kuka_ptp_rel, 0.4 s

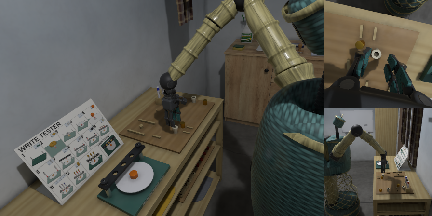R joints 141 30 22 117 -56 -46 51, 654 -228 97, 0 0 -100, 9 100 0, 46. Torso joints 541. Base. Camera 105 595 794, 51 -68 -53, -84 -52 -13

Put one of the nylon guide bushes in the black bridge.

PTP_REL {A1 -0.43, A2 0.42, A3 -0.02, A4 0.20, A5 -1.10, A6 0.41, A7 -0.07}
